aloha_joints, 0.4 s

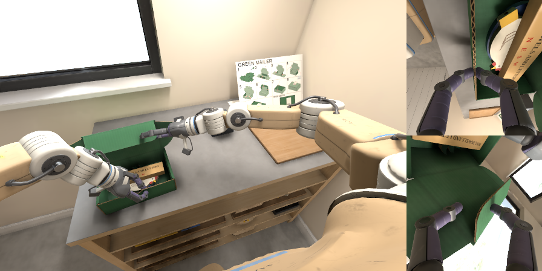R joints 63 46 -79 95 -14 0 24, 545 -111 185, 56 75 -35, -42 62 67, 46, tips 0 -28 145, 0 35 146. L joints 87 2 -106 70 -51 9 -29, 434 -26 66, 3 -41 -91, 98 -15 10, 0, tips 0 7 145, 0 -6 146. Torso joints 574. Base. Head -32 43. Camera 89 -45 588, 62 -38 -69, -52 -85 0
[1.516, 0.030, -1.846, 1.214, -0.883, 0.153, -0.511, 0.00, 0.000, 0.007, 0.145, 0.000, -0.006, 0.146, 1.100, 0.798, -1.384, 1.659, -0.237, -0.002, 0.426, 0.37, 0.000, -0.028, 0.145, 0.000, 0.035, 0.146, 0.574, 0.000, 0.000, 0.000, -0.550, 0.752]

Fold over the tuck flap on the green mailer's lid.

[1.517, 0.033, -1.844, 1.220, -0.883, 0.150, -0.509, 0.00, 0.000, -0.016, 0.131, 0.000, 0.028, 0.123, 1.230, 0.921, -1.369, 1.714, -0.444, 0.127, 0.481, 0.39, 0.000, -0.033, 0.146, 0.000, 0.033, 0.146, 0.574, 0.000, 0.000, 0.000, -0.549, 0.752]
